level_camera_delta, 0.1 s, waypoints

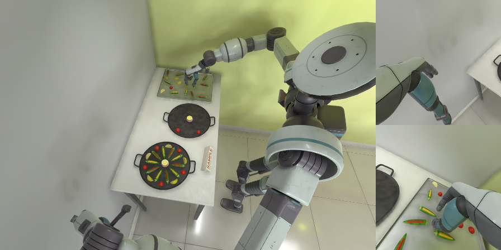R 50 987 1082, -4 99 -12, -99 -2 17, 14, tips 22 34 153, 24 82 155, 9 55 93. L -301 775 70, 0 100 0, 93 0 -37, 119, tips 21 13 152, 30 -130 154, 6 -130 154. Base. Camera 1925, 3 82 57, 100 -3 0

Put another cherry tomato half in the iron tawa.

R489500579501520499499t500500500i499500500m499500499 L499500500500500500500 B500500500
